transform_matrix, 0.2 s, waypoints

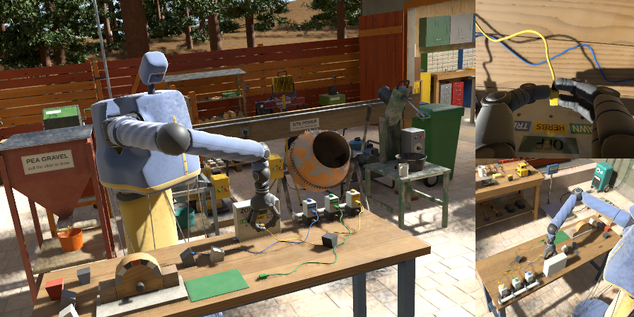R 671 41 70, -7 3 -100, -52 -86 1, 7, tips 0 -18 158, 15 8 160, -15 16 159. Base. Camera 1750 -1281 852, -65 72 -25, 75 65 -9
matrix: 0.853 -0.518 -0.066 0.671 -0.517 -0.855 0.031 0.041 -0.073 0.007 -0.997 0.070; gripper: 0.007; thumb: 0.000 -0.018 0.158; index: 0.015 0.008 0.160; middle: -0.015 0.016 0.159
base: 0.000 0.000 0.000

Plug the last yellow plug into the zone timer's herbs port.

matrix: 0.824 -0.563 -0.066 0.662 -0.562 -0.826 0.037 0.048 -0.075 0.007 -0.997 0.070; gripper: 0.000; thumb: 0.000 0.001 0.146; index: 0.015 -0.008 0.150; middle: -0.015 0.000 0.151
